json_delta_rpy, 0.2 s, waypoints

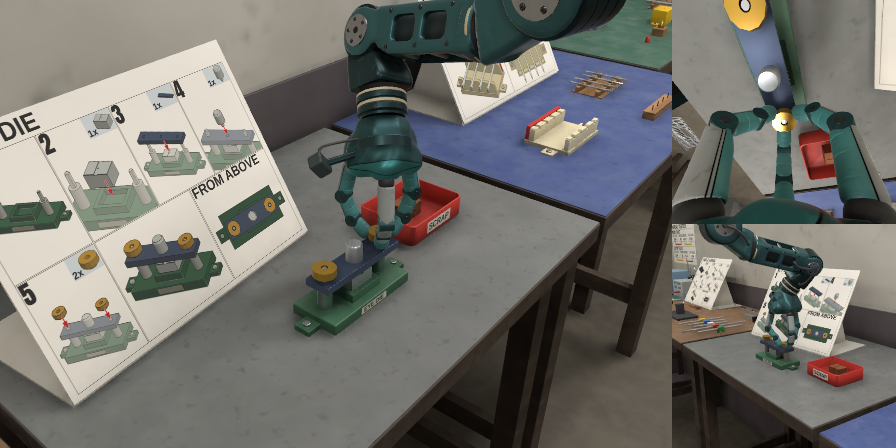R 467 73 75, 0 0 -100, 86 -51 0, 22, tips 0 -19 151, 17 10 152, -17 10 152. Base. Camera -129 558 549, 70 -49 -52, -57 -82 0

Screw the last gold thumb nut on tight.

{"arm": {"position": {"x": 1.6, "y": -1.1, "z": 0.0}, "rotation": {"roll": 0.0, "pitch": 0.0, "yaw": -27.0}, "grip": 0.05, "thumb": {"thumb_x": 0.0, "thumb_y": 26.4, "thumb_z": -15.7}, "index": {"index_x": -35.3, "index_y": -20.2, "index_z": -27.8}, "middle": {"middle_x": 34.6, "middle_y": -19.7, "middle_z": -27.8}}, "base": {"forward": 0.2, "left": 0.0, "turn_left": 0.0}}
